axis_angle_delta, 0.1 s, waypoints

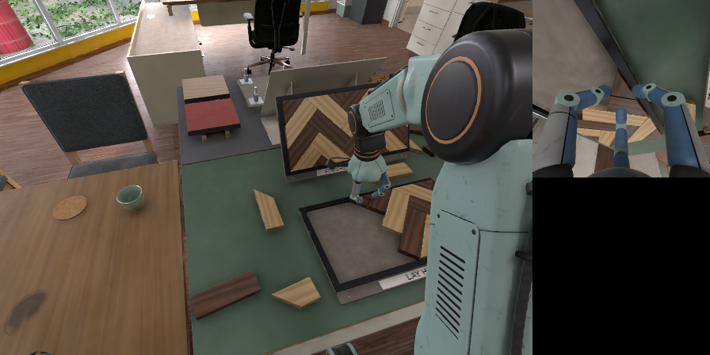R 420 -207 53, -10 -21 -97, 51 -85 13, 37, tips 0 -26 146, 23 13 146, -23 13 147. Base. Camera 57 188 601, 66 -19 -72, -27 -96 0

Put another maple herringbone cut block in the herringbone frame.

position: 0.0 0.0 1.3; rotation: -0.68 -0.72 0.13 0.3; thumb: 0.0 0.1 0.0; index: 0.1 0.1 0.1; middle: 0.0 0.0 0.0
base: 0.0 0.0 0.0
